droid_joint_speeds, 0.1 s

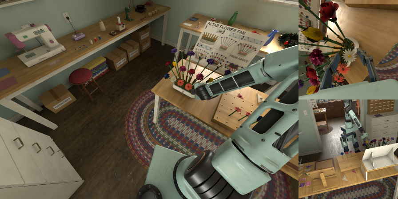R joints 32 44 38 130 33 -39 22, 574 -9 167, 68 -7 -73, -70 -36 -61, 68. Torso joints 442. Base. Camera -12 158 787, 54 18 -82, 32 -95 0

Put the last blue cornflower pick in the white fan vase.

[0.22, -0.48, 0.14, 0.36, 0.04, 0.17, 0.10, 0.51, 0.000, 0.000, 0.000, 0.00]
